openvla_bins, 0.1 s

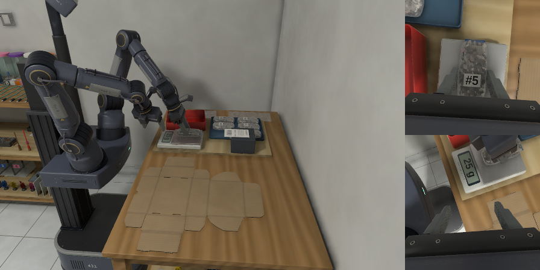R -212 -36 1268, 16 56 81, 94 16 -29, 80. L -76 -22 1418, 41 81 41, -8 48 -87, 52. Base. Camera 741, 0 -88 -48

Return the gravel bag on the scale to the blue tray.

128 128 128 128 128 128 185 141 121 130 128 128 128 112 128 128 128
